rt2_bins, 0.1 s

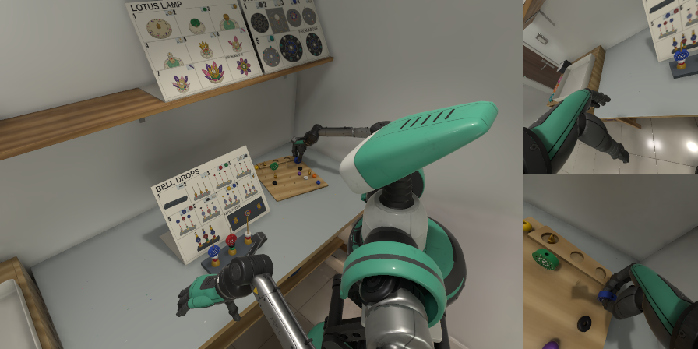R 435 -721 41, 2 0 -100, 69 -72 1, 8, tips 15 35 124, 24 57 126, 7 58 125, -10 41 62, -21 40 56. L 415 299 231, -1 0 -100, -100 0 1, 96, tips 15 12 123, 21 -106 124, 4 -106 125, -13 -107 122, -28 -104 102. Base. Camera 180 654 883, 26 -78 -56, -95 -31 0

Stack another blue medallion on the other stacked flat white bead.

0 128 128 128 128 128 128 255 128 128 128 128 128 128 128 128 128 128 128 128 128 128 128 128 128 128 128 128 128 0 128 128 128 128 128 128 128 128 128 128 128 128 128 128 128 128 128 128
